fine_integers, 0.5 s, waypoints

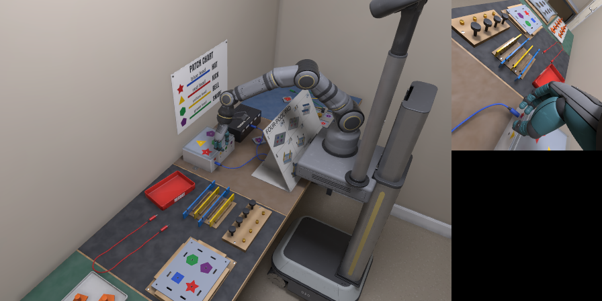R 480 257 138, -3 -28 -96, 13 95 -28, 21, tips 13 23 105, 20 56 105, 5 56 105. Base. Camera -159 1238 1093, 41 -64 -64, -84 -54 -1
48034,25718,13751,-2078,-30926,4401,2088,1254,2261,10453,1988,5601,10508,538,5618,10500,0,0,0

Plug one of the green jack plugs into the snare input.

46821,16187,23575,-11999,-27964,6303,2104,1264,2235,10456,1986,5608,10507,535,5625,10497,-1,5,0
